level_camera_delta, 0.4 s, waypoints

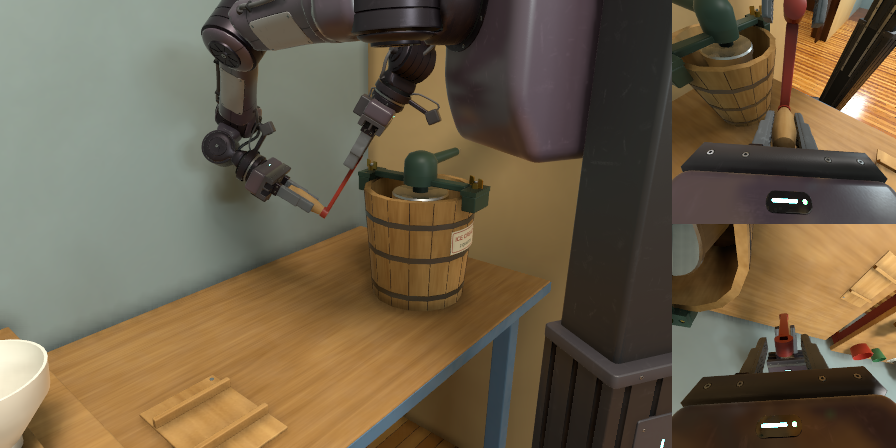R 30 230 1004, -49 86 11, -23 0 -97, 48. L -61 324 1025, 84 50 -20, -23 0 -97, 27. Base. Camera 573, -1 34 94, 100 2 0

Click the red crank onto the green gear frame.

R496506500500501499500 L500500500500500501487 B500500500
